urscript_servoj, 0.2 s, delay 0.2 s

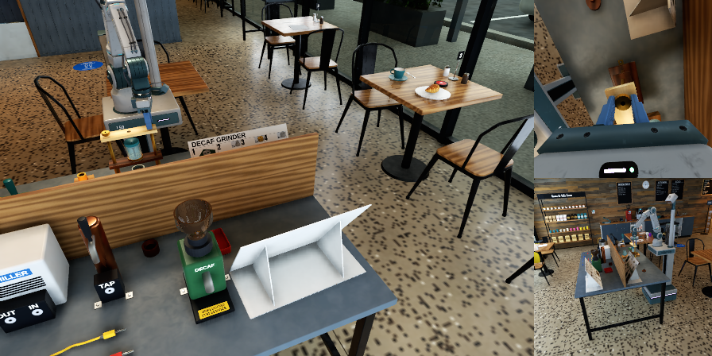R joints -13 12 -6 123 2 45 107, 447 55 314, 0 0 -100, 98 -18 0, 27. Torso joints 607. Base. Camera 1790 10 949, -75 31 -58, 38 92 -1
servoj([-0.2278, 0.2181, -0.0982, 2.1478, 0.0303, 0.7800, 1.8657])
rq_move(192)
set_torso([0.607])
set_base([0.000, 0.000, 0.0000])

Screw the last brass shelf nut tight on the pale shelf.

servoj([-0.3258, 0.2150, -0.2070, 2.1539, 0.0575, 0.7735, 2.7707])
rq_move(254)
set_base([0.000, 0.000, 0.0001])
